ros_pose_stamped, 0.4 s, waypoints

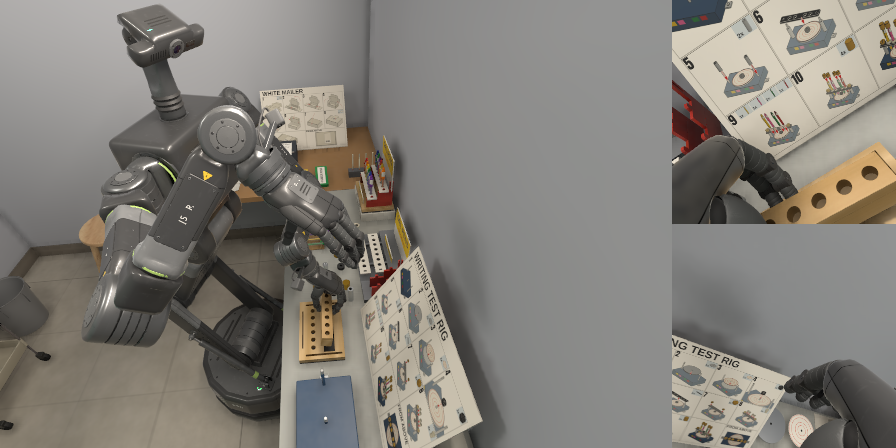R 460 -316 525, 0 0 -100, 100 0 0, 96, tips 15 -12 123, 21 106 124, 4 106 125, -13 107 122, -28 104 102. L 394 -143 80, -8 -19 -98, -95 -30 13, 25, tips 14 -25 124, 23 -66 125, 6 -65 126, -10 -43 56, -22 -42 51. Base. Camera 599 -689 928, -21 71 -67, 97 25 -4
right_pose: {position: {x: 0.4597, y: -0.3156, z: 0.5252}, orientation: {x: -0.708, y: -0.707, z: -0.001, w: 0.003}}
right_gripper: {position: 0.0960}
right_thumb: {thumb_x: 0.0149, thumb_y: -0.0120, thumb_z: 0.1231}
right_index: {index_x: 0.0211, index_y: 0.1056, index_z: 0.1242}
right_middle: {middle_x: 0.0039, middle_y: 0.1063, middle_z: 0.1253}
right_ring: {ring_x: -0.0126, ring_y: 0.1067, ring_z: 0.1216}
right_little: {little_x: -0.0281, little_y: 0.1044, little_z: 0.1022}
left_pose: {position: {x: 0.3943, y: -0.1435, z: 0.0802}, orientation: {x: 0.805, y: -0.585, z: 0.023, w: 0.098}}
left_gripper: {position: 0.0253}
left_thumb: {thumb_x: 0.0140, thumb_y: -0.0252, thumb_z: 0.1239}
left_index: {index_x: 0.0231, index_y: -0.0657, index_z: 0.1254}
left_middle: {middle_x: 0.0057, middle_y: -0.0654, middle_z: 0.1255}
left_ring: {ring_x: -0.0103, ring_y: -0.0429, ring_z: 0.0561}
left_little: {little_x: -0.0220, little_y: -0.0418, little_z: 0.0512}
base: {forward: 0.0000, left: 0.0000, turn_left: 0.000}

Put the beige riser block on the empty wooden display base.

right_pose: {position: {x: 0.4593, y: -0.3155, z: 0.5254}, orientation: {x: -0.707, y: -0.707, z: 0.000, w: 0.001}}
left_pose: {position: {x: 0.3945, y: -0.1449, z: 0.0754}, orientation: {x: 0.811, y: -0.577, z: 0.027, w: 0.091}}
left_gripper: {position: 0.0104}
left_thumb: {thumb_x: 0.0141, thumb_y: -0.0384, thumb_z: 0.1204}
left_index: {index_x: 0.0225, index_y: -0.0601, index_z: 0.1241}
left_middle: {middle_x: 0.0057, middle_y: -0.0574, middle_z: 0.1215}
left_ring: {ring_x: -0.0107, ring_y: -0.0425, ring_z: 0.0556}
left_little: {little_x: -0.0213, little_y: -0.0409, little_z: 0.0519}
base: {forward: 0.0001, left: 0.0001, turn_left: 0.000}
